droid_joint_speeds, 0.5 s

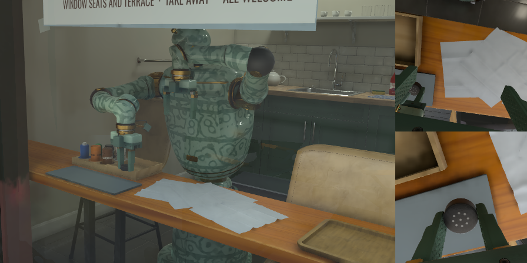R joints 97 8 -85 81 117 -113 110, 545 10 67, 0 0 -100, 0 100 0, 39. L joints 136 37 -92 124 154 -110 123, 394 120 254, 0 0 -100, 0 100 0, 110. Torso joints 177. Base. Camera 1525 1072 474, -78 -60 -19, -61 79 4

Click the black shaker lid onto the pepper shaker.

[0.16, 0.36, -0.01, 0.52, 0.23, -0.07, 0.21, 0.99, 0.00, 0.00, 0.00, 0.00, 0.00, 0.00, 0.00, 0.00, 0.000, 0.000, 0.000, 0.000]
